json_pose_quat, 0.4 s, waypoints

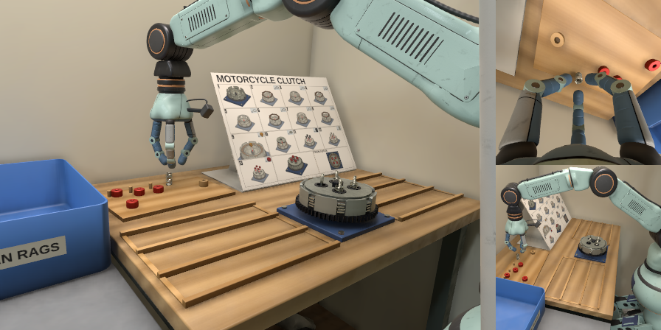R 566 255 70, -1 0 -100, -12 99 0, 25, tips 0 -20 147, 18 11 147, -18 10 147. Base. Camera -197 486 258, 85 -47 -24, -48 -88 4
{"arm": {"position": [0.566, 0.255, 0.070], "rotation": [0.007, 0.062, -0.998, 0.001], "gripper": 0.025, "thumb": [0.000, -0.020, 0.147], "index": [0.018, 0.011, 0.147], "middle": [-0.018, 0.010, 0.147]}, "base": [0.000, 0.000, 0.000]}

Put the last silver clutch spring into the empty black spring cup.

{"arm": {"position": [0.574, 0.262, 0.064], "rotation": [0.003, 0.040, -0.999, 0.000], "middle": [-0.017, 0.011, 0.147]}}
